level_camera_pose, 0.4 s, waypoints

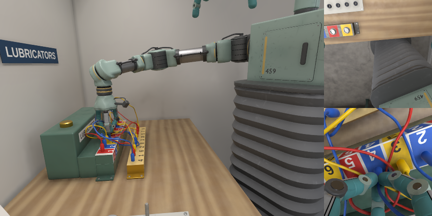R -230 262 726, 0 100 0, -72 0 -69, 2, tips 0 -9 146, 8 4 146, -8 4 147. L 137 -135 491, 0 100 0, -48 0 88, 142, tips 0 82 147, 71 -41 147, -71 -41 147. Base. Camera 384, -1 23 97, 100 3 0
R442565432500600500428500431002t500500500i500500500m500500500 L534466373500600500452500588142t500500500i500500500m500500500 B500500500

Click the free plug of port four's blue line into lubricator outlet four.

R443570432500600501428501431000t500507498i493496496m508495495
